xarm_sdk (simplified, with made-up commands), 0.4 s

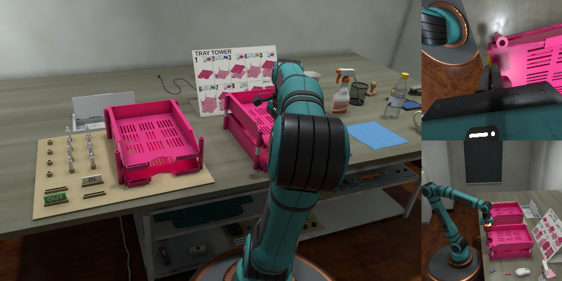R 301 -174 142, 0 0 -100, 99 -14 0, 4. Camera -483 514 734, 75 -41 -52, -46 -89 4
arm.set_servo_cartesian([300.5, -173.7, 142.1, 180.0, -0.1, 81.9])
arm.set_gripper_position(30)

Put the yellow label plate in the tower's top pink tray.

arm.set_servo_cartesian([301.1, -173.6, 131.4, 179.9, -0.1, 81.8])
arm.set_gripper_position(0)
